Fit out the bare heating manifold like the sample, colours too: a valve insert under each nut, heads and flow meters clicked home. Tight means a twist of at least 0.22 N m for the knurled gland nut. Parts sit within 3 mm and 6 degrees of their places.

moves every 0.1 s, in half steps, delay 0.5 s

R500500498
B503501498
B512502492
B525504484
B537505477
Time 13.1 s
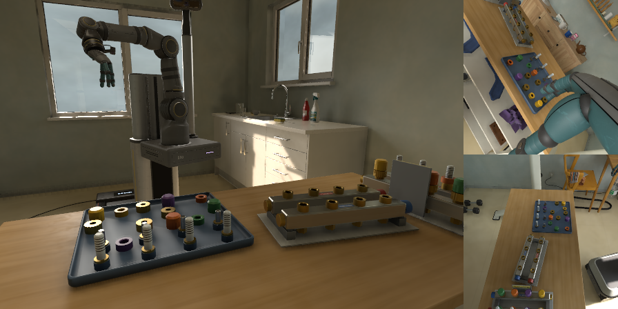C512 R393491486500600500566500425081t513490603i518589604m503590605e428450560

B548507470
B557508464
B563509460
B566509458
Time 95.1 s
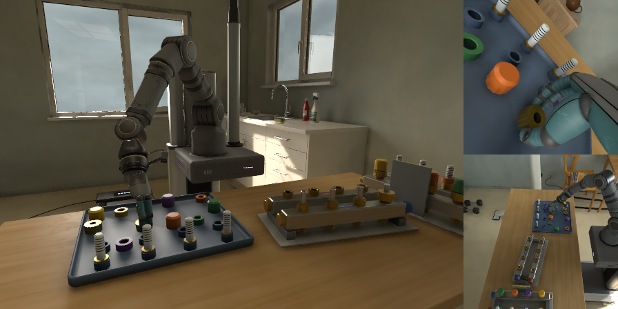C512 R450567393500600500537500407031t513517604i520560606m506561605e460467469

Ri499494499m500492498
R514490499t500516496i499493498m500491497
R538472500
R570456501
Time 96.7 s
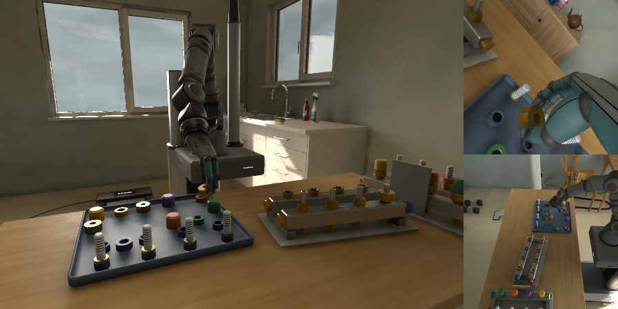C512 R489548395500600500538500408029t513518604i519558605m505561605e477456481

R643482505500498498500
R643486505
R643488505500498498500
R646490507500498500500
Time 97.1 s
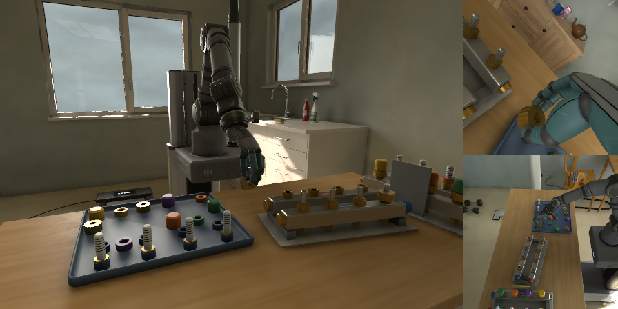C512 R512544395500600500539500408029t513518604i519558605m505561605e485456484

R646494507
R642500507500498500500e583550501
R633506506e578554498
R613512504t499516496i500494499m500491497e568554497
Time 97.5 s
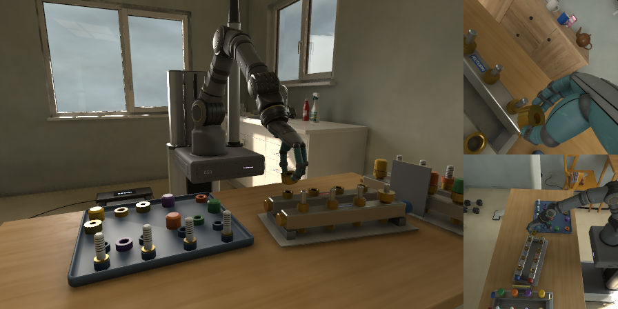C512 R538541396500600500540500408029t513518604i519558605m505561605e499460484

R585520503
R555520502
R526514501
hold
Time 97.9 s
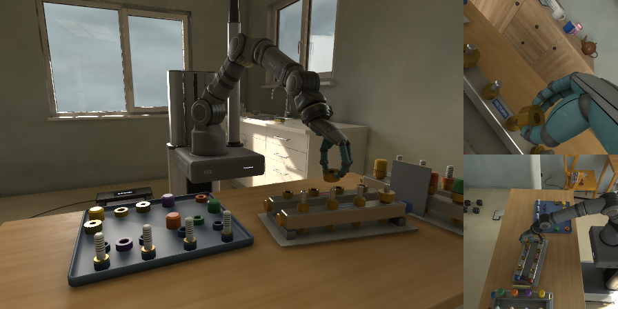C512 R561541397500600500541501409029t513518604i519558605m505561605e512467484

hold
hold
R498500498
R498498498498498502500
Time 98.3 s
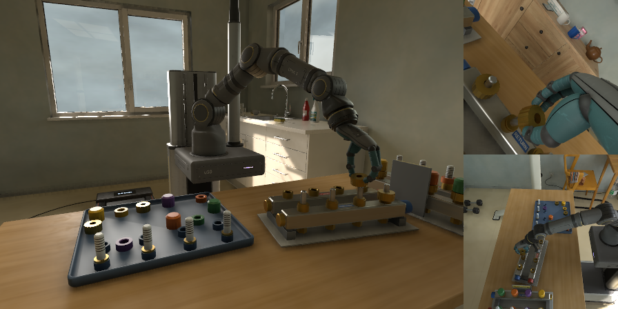C512 R573544398500600500541500409029t511518604i520558605m505561605e519473483

R500484500491498511500
R502474502484500520500t502516497m500490497
R504486504480500524500
R504504504480500524500
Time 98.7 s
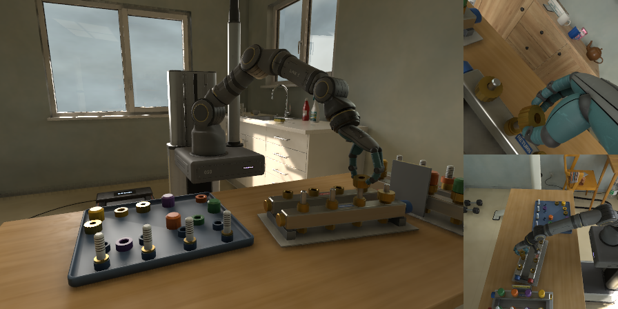C512 R573544398500600500541500409029t511518604i520558605m505561605e519473483

R502512502486500518500
R500510500491500511500
hold
hold
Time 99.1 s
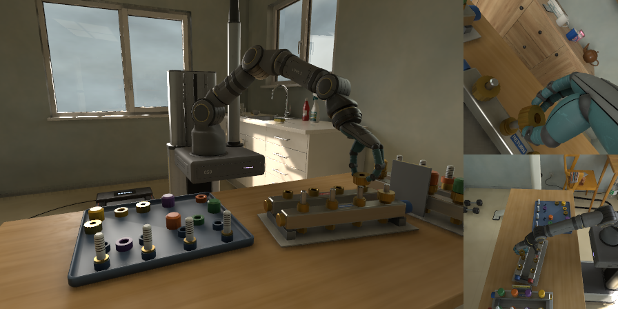C512 R573542398494600495542498409029t511518604i520558605m506561605e521474485

hold
hold
hold
hold
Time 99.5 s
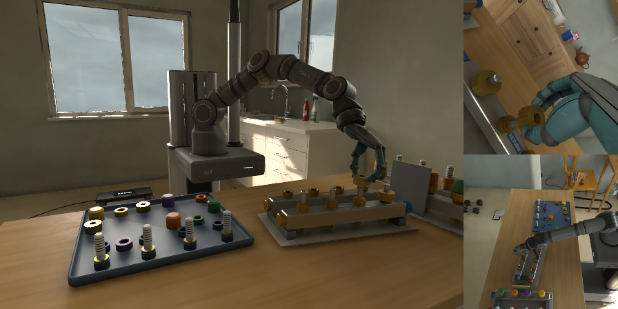C512 R574544398484598488542495410029t512518605i520558605m506561605e525477489

hold
R496498500
hold
hold
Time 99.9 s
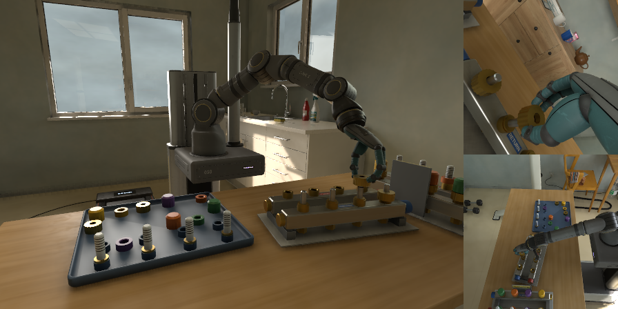C512 R574544398484598487542495410029t512518605i520558605m506561605e526477489

hold
R498504498
R498508498
R498516498
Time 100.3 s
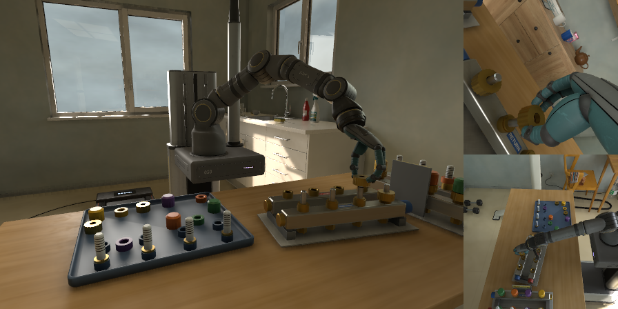C512 R573544398484598487542495410029t512518605i520558605m506561605e526477489

R498520498
R498524498t502516496
R498528498
R498530498
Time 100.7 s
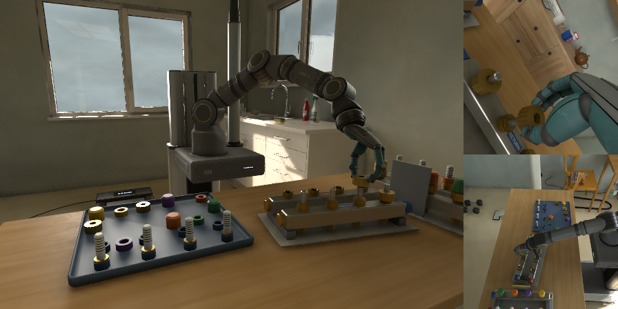C512 R573544398484598487542495410029t512518605i520558605m506561605e525477489

R498530500
R498526500
R498520498500504500500
R498512498500524500500
